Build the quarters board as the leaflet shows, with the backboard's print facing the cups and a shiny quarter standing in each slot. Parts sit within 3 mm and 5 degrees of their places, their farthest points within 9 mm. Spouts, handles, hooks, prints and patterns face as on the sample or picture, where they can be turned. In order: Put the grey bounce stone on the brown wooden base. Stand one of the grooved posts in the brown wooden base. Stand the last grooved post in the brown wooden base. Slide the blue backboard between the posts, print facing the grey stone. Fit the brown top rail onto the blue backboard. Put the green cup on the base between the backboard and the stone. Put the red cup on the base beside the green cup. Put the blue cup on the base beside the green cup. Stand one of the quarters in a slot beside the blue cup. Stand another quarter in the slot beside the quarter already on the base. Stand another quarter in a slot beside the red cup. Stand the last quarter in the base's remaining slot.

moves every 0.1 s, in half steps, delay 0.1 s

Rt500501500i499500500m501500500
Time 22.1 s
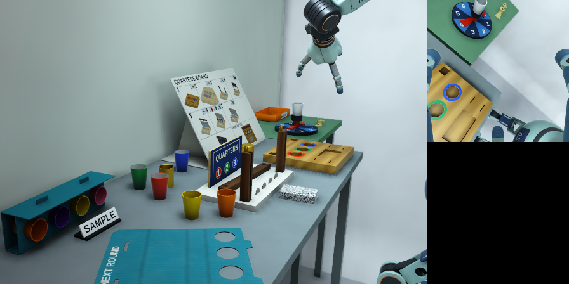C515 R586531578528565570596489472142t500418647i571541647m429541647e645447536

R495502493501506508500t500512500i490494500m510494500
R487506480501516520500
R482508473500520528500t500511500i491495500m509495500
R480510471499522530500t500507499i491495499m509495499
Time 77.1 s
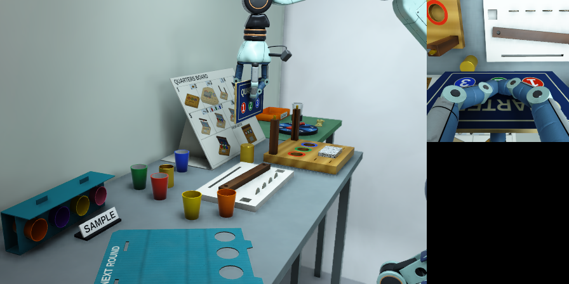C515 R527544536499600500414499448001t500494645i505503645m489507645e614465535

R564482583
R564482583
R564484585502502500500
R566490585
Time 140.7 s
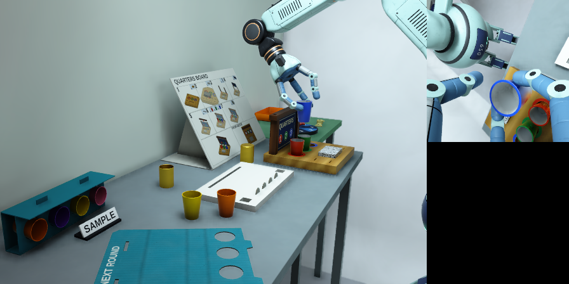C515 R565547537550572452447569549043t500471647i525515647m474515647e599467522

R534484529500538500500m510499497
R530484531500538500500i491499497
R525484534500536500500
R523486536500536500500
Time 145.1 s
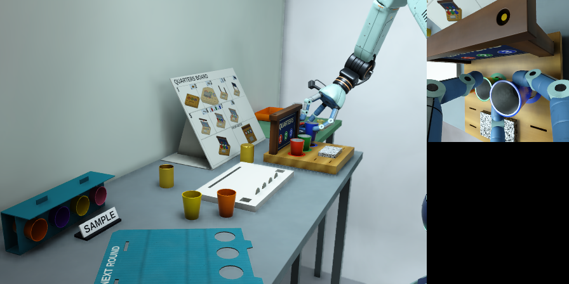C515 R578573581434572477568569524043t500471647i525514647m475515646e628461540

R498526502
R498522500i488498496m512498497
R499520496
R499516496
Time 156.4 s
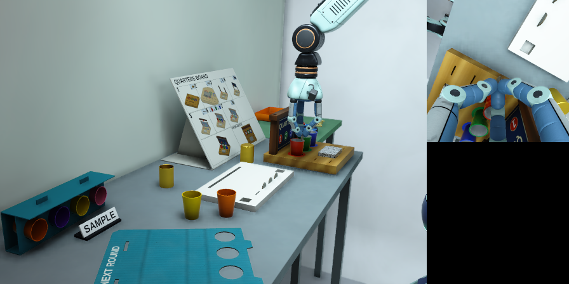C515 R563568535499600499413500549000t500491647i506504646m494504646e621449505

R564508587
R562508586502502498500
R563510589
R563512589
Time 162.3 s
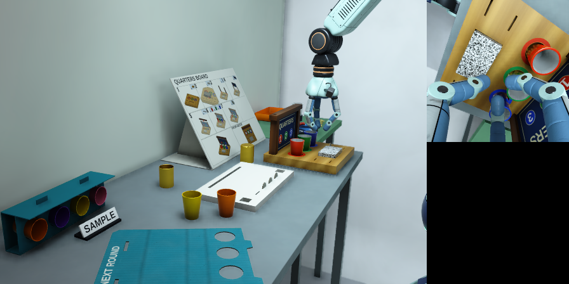C515 R579570558501600500413501550023t500481647i516510646m483509646e624449512

R440504418
R440504418500498500500
R438504418
R438504418
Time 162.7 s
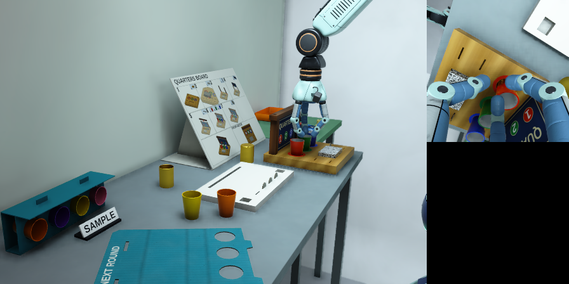C515 R565570540501600501413501549023t500481647i516510646m483509646e621449508

R438504418
R440504416498498502500
R440506416
R438506416
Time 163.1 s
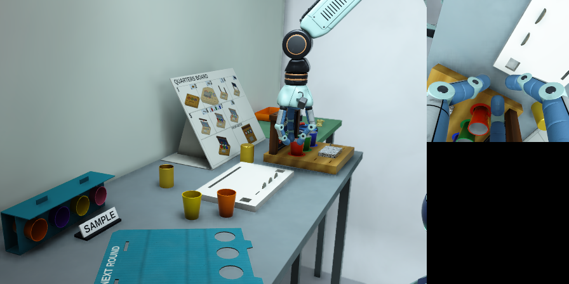C515 R552571522501600500413501549023t500481647i516510646m483509646e615451504

R439508420
R440514418
R441524420500498502500
R448544431
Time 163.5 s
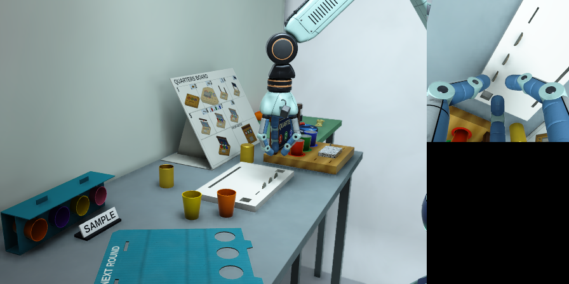C515 R538574504501600500412501548023t500481647i516510646m483509646e606455500

R458558443
R478540470
R493514491
hold
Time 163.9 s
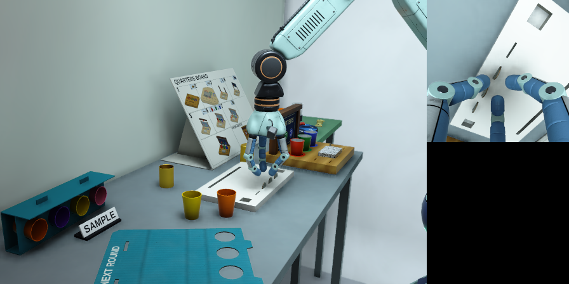C515 R531583495500600500412500548023t500481647i516510646m483509646e596462496

hold
R500518502
R500534502
R500536500
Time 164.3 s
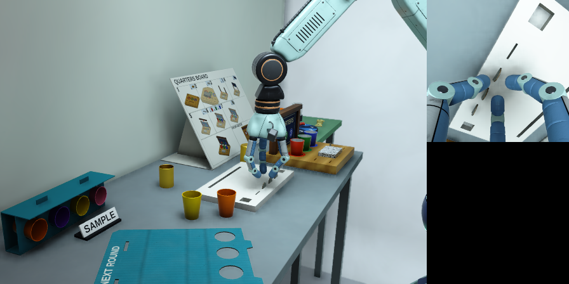C515 R531585495500600500412500548023t500481647i516510646m483509646e595463496

R500528500
R500518500
R500510500
hold
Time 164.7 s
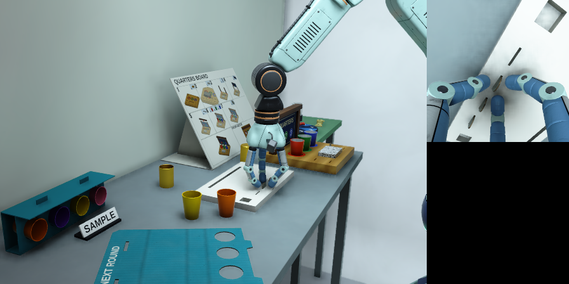C515 R531591495500600500412500548023t500481647i516510646m483509646e592465497

hold
R500500500t500505500i496498500m504498500
hold
Rt500505500i496498500
Rt500505500i496497500m504498500
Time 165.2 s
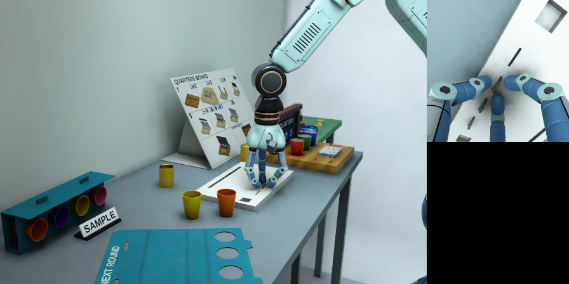C515 R531591495500600500412500548017t500484647i514509646m485508646e592466497

Rt500505500i496497500m504498500
Rt500505500i496497500
Rt500505500i496498500m504498500
Rt500505500i496498500m504498500
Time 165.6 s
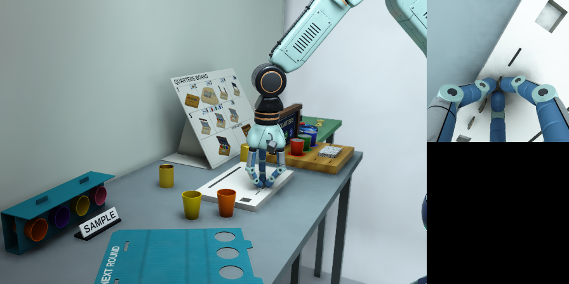C515 R531591495500600500412500548007t500489647i510506647m489506646e592466497

Rt500502499i499499499m501499499
Rt500505497i495496496m505496496
Rt500508494i491493493m509493493
Rt500510494i489492493m510493493
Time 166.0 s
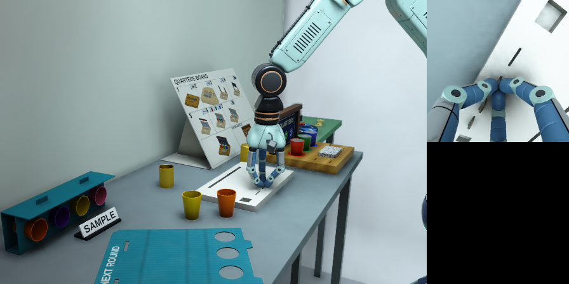C515 R531591495500600500412500548003t500491647i507505646m492506646e592466497

Ri491493494
Rt500510495i492493495m507494496
hold
hold
R500488500
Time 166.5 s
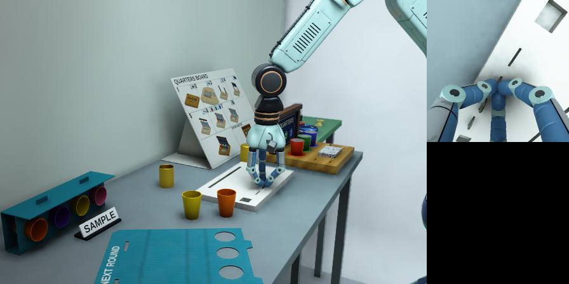C515 R531591495500600500412500548000t500492646i506504645m493505645e592466497

R500476500
R500470500
R502464502i493492495m507493496
R508438511
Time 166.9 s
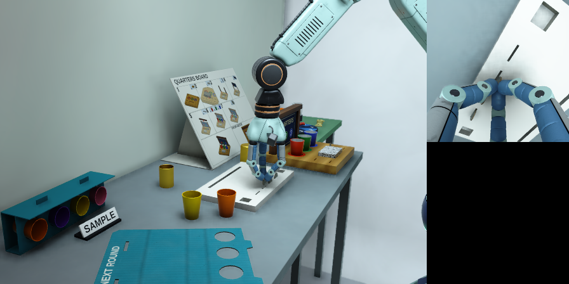C515 R531586495500600500412500548000t500492646i506504645m493505645e594464496

R521414523
R542418545
R559440564
R570466573498502498500
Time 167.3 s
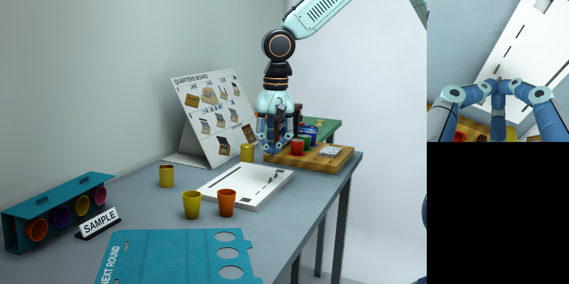C515 R537570502499600500412499548000t500491646i506504645m494504645e605456498

R573484578i494492495m506493495
R574496582
R574504582
R576508582
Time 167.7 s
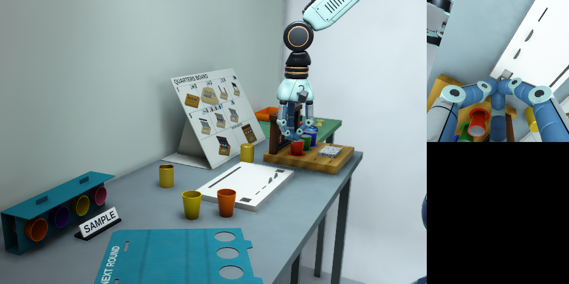C515 R553566519500600499412500548000t500491647i506504645m494504645e618449502

R576508582502502498500
R576508582
R576508582t500511494i494492495m505493496
R574508582
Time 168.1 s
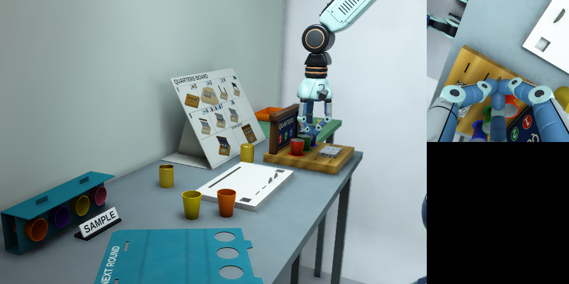C515 R570568537500600499413500549000t500491647i506504645m494504645e625447504

R574508582
R574510582500502498500
R576512582
R574518582
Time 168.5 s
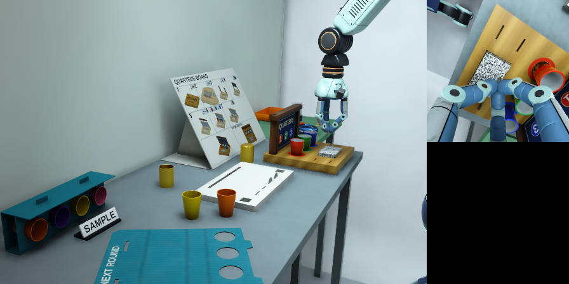C515 R587570554500600499413501550000t500491646i506504645m493504645e628447507

R573528578
R564548570i495491496m504493497
R552562556
R529546535
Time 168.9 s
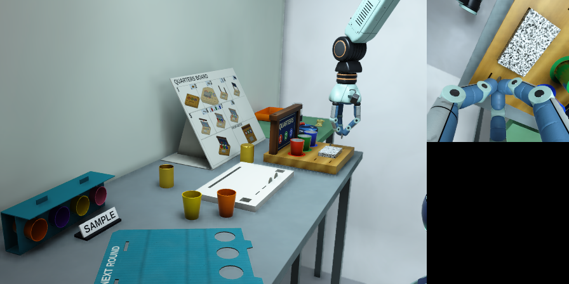C515 R602578570500600499413501550000t500491647i506504645m493504645e627449516

hold
R502502500502502500500
hold
hold
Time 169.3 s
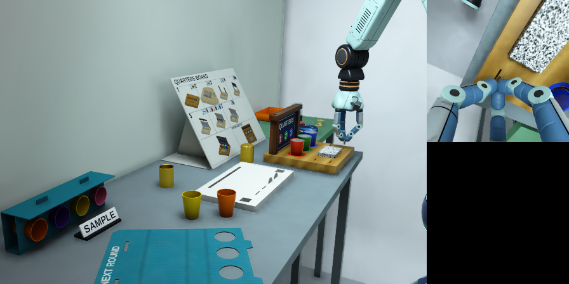C515 R605582572500600499414501550000t500491647i506503646m493504645e626452522

R498506502
R498514500
R500514500
R500512500i496492495m503492496
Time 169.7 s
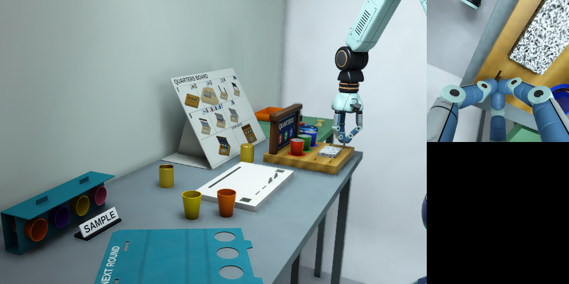C515 R604583572500600499414501551000t500491647i506503646m493504645e625452522

R500512500
R500510500
R500506500
hold
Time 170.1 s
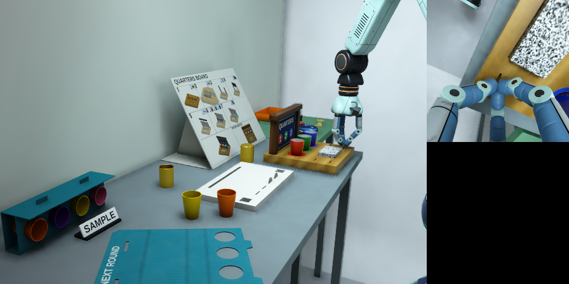C515 R604586573500600499414501551000t500491647i506503645m493504645e624453524

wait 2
R500504500
R500508500t500509495i497495498m503495498
Rt500503498i499498499m501498499
R500502500t500499500i501500500m499501500
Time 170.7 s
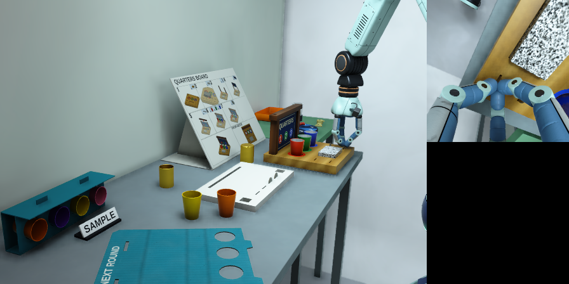C515 R604587573500600500414501551000t500491647i506504645m493504645e624454525

Rt500497500i503501500m497501500
Rt500496500i504502500m496502500
hold
Rt500497500
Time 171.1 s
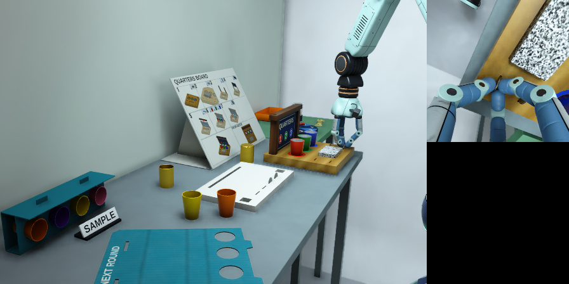C515 R604587573500600500414501551006t500488647i508505645m491505645e624454525

Ri502501501m498501501
Ri502501501m498501501
R496500501i502502501m498501501
R493500503i502501501
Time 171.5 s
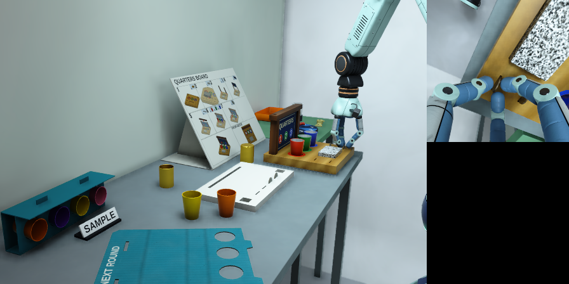C515 R604587573500600500414501551012t500485647i511506646m488507646e624454525

hold
hold
hold
R500488500
R500476500
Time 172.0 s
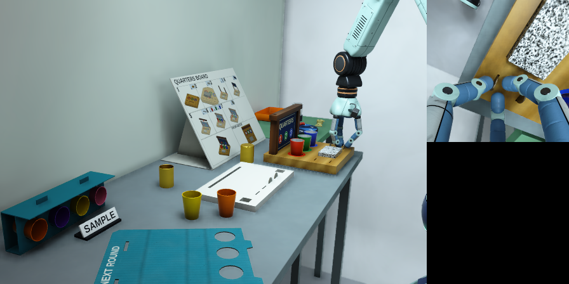C515 R604587573500600499414501551014t500485647i513507647m487507646e624454525

R500464500
R496456497t500496500i504503500m496503501
R479446479
R458442457m496502500
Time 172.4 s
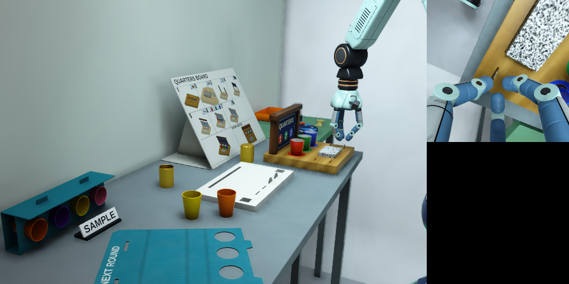C515 R603580573500600500414500551015t500484647i513508647m487507646e626451520

R441456438500498500500i502501500
R430476427
R427492424
R427500424500498500500
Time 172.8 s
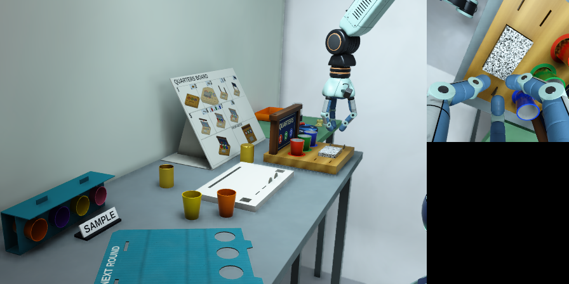C515 R591570560501600500413500550023t500481647i517510647m483509646e628447510

R427504424
R425504422
R425506422
R425506422
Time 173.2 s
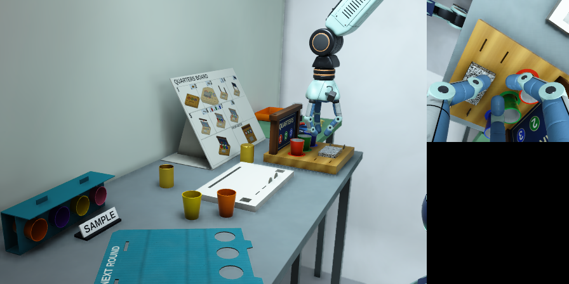C515 R575570544501600501413501549023t500481647i517510647m483510646e625447506

R427506424498498502500
R425506422
R425508424
R425510424
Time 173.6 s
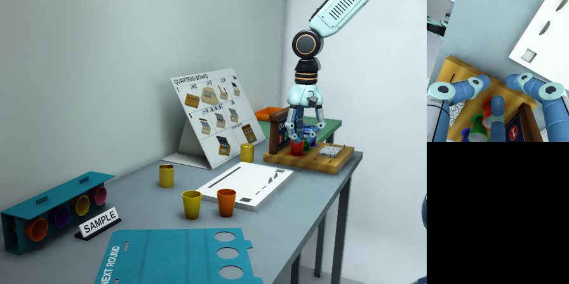C515 R559571527501600500413501548023t500481647i517510647m483510646e618450504

R427516424500498502500
R431524425
R437544434
R449558448
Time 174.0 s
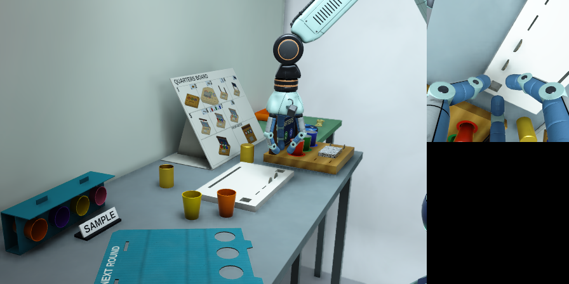C515 R543575511501600501412500548023t500481647i517510647m483510646e608455501

R472542471
R491516493
hold
hold
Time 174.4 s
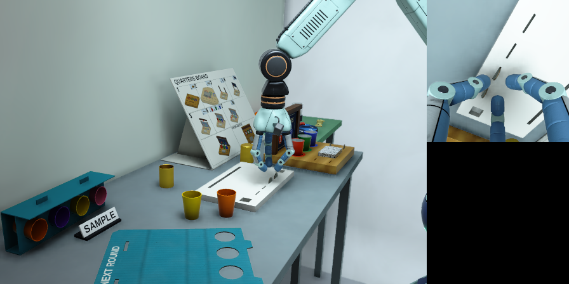C515 R536583504500600501412500548023t500481647i517510647m483510646e599460500

R500516500
R500534500
R500534500
R500526500
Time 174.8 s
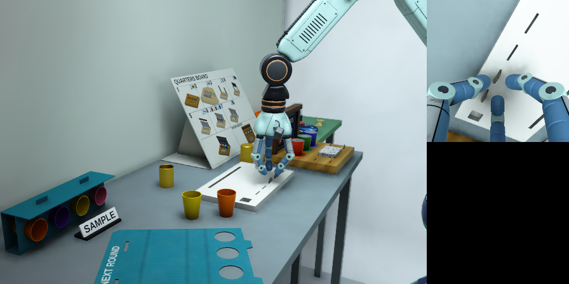C515 R536586504500600500412500548023t500481647i517510647m483510646e597462500

R500518500
R500512500
hold
hold
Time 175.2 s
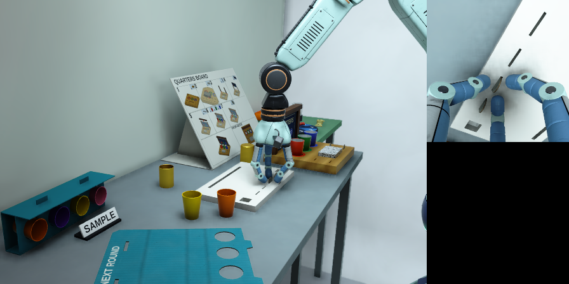C515 R536591504500600500412500548023t500481647i517510647m483509646e594464500

Rt500506500i496497500m504498500
hold
Ri495497500
Rt500506500i495497500m504498500
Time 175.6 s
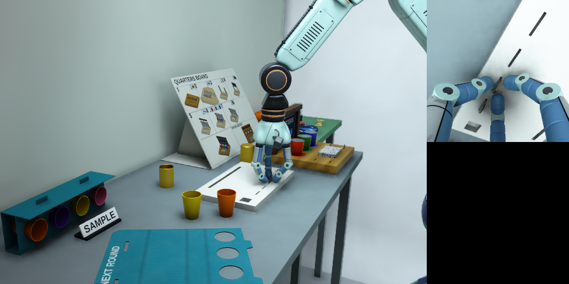C515 R536591504500600500412500548015t500486647i514508647m486508646e594464500

Rt500505500i495498500m504498500
Rt500506500i495497500m504498500
Rt500506500i495497500m504498500
Rt500501499i499499499m501500500
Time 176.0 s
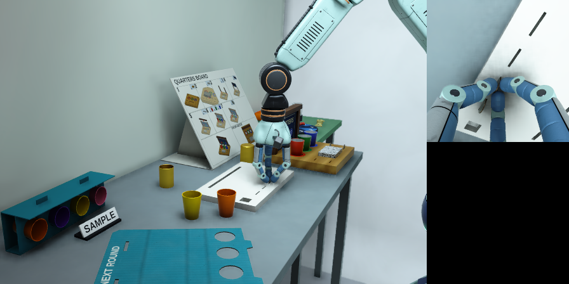C515 R536591504500600500412500548006t500491647i509506647m489507647e595464500

Rt500505497i494496496m505497497
Rt500508495i490494493m509494494
Rt500511494i488492492m511492492
Ri491492494m508493494
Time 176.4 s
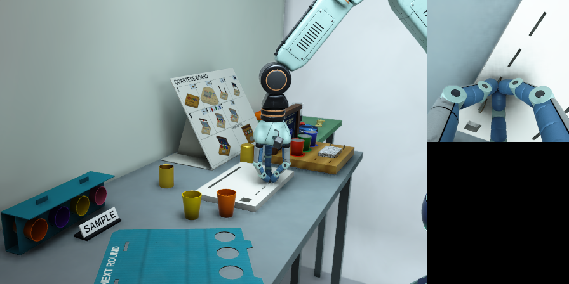C515 R536591504500600500412500548001t500492647i506505646m493506645e595464500

Rt500511494m507493495
hold
hold
R500488502
R500476502
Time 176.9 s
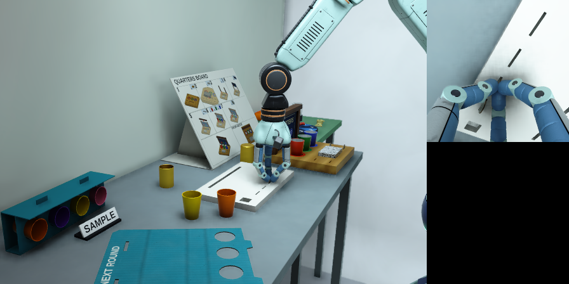C515 R536591504500600500412500548000t500492647i506505645m493505645e594464500

R500470500
R502464500i493491495m506492496
R509440509
R521418521
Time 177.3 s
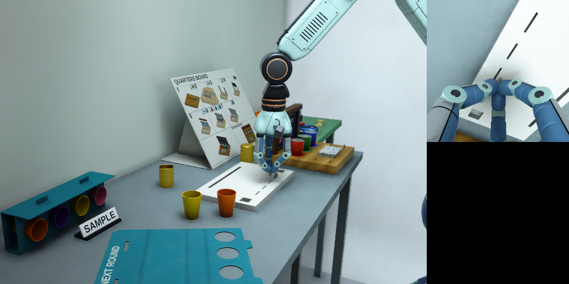C515 R536583504500600500412500548000t500492647i506505645m493505645e598461500

R540420541
R556444557500502500500
R566470571
R571492576500502498500
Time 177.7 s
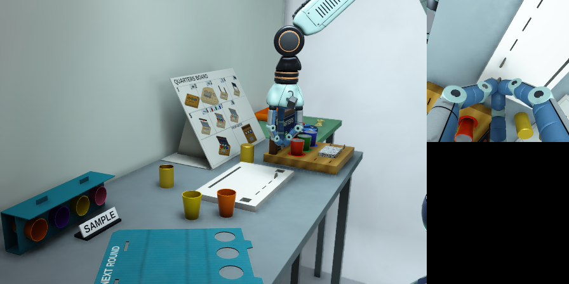C515 R546568514499600500412499548000t500492647i506504646m493505645e612452501

R575506578
R573514576500502498500i494491495m505492496
R571524576
R568534571500502498500
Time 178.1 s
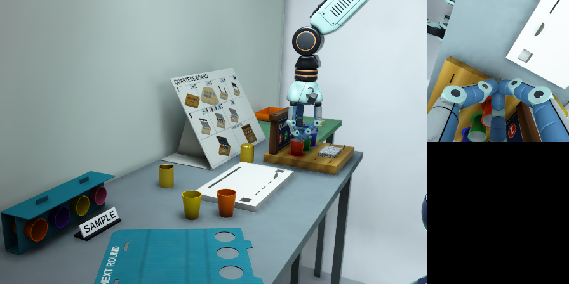C515 R562570531500600500413500550000t500492647i506504646m493505645e621449504

R557552561
R547564550
R526544526
R509516509i495490495m504492496
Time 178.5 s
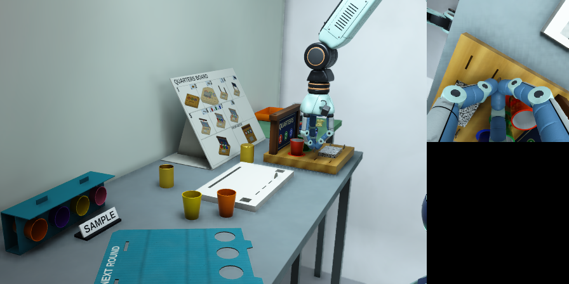C515 R574581543500600499413501550000t500492647i506504646m493505645e619451510

hold
hold
R499506496
R499514494
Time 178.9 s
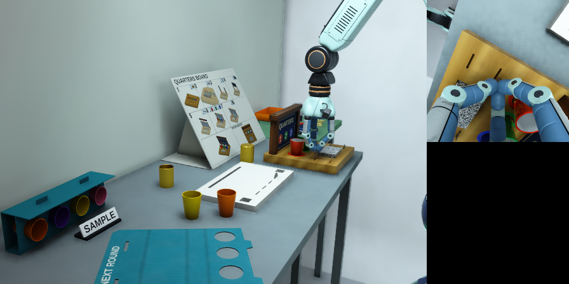C515 R574582543500600500413501550000t500491647i506504646m493504645e618451511

R501516496
R500512498
R500510500t500512493i496491496m503492497
R500510500
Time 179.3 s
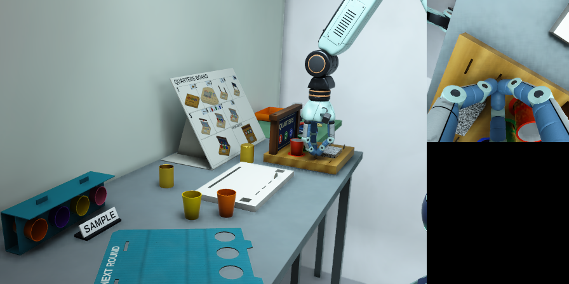C515 R574585542501600500413501550000t500491647i506504646m493504645e617452512

hold
R500502500
hold
hold
R500504500
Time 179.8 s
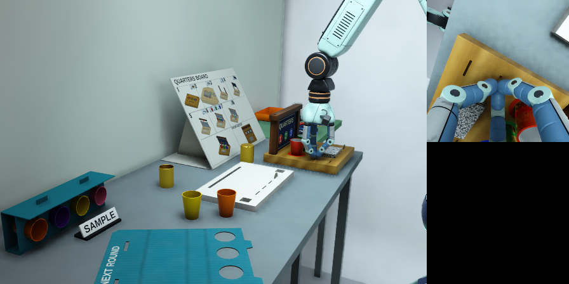C515 R574586542500600500413501550000t500491647i506504646m493504645e616453512

R500508500t500510495i496494497m503495498
Rt500503498i499498499m501498499
Rt500499500i501500500m499500500
Rt500497500i503501500m497501500
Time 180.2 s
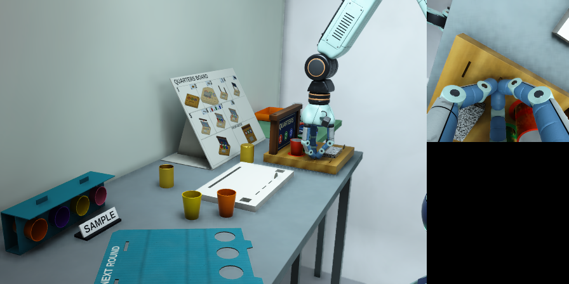C515 R574587542501600500413501550001t500491647i506504646m493504645e615453513

Rt500495500i505502500m495502500
Rt500495499i507503500m494503500
Ri506503501m495503501
Ri503502501m498501501
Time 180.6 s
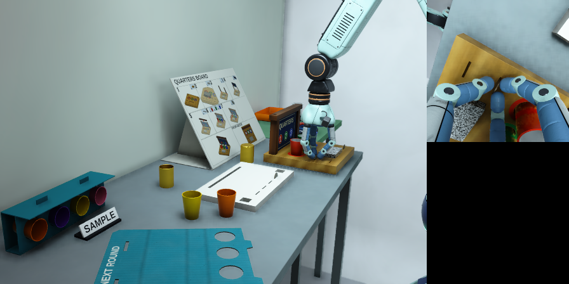C515 R574587542501600500413501550012t500485647i511506646m488507645e615453513

hold
R498500502
R495500503
R495500503
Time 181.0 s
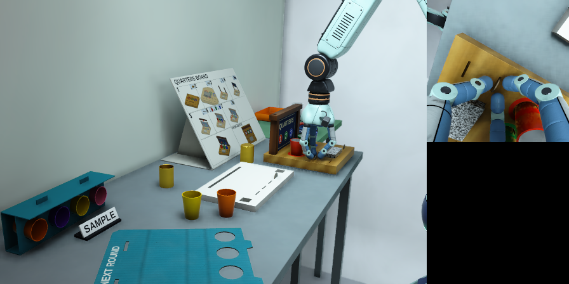C515 R574587543500600500413501550015t500484646i513508647m487507646e615453513

R496500501
hold
hold
hold
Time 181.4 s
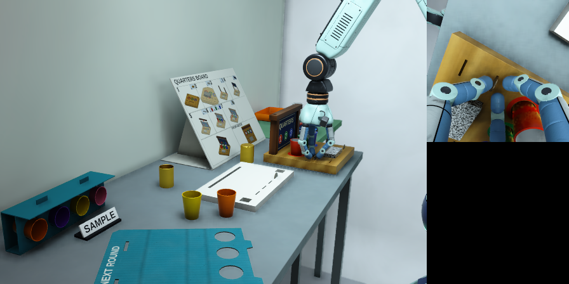C515 R573587543501600500413501550015t500484646i513508647m487507646e614454513

R500490500
R500476500
R502464500
R498456498t500496500i504502500m496502500
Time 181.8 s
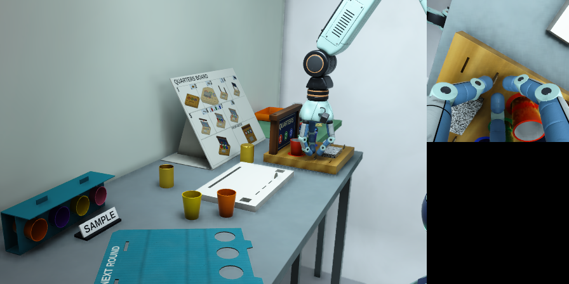C515 R573583543500600500413501550015t500484646i513508647m487507646e616453512

R480446483
R461440466
R445458449500498500500
R435480437
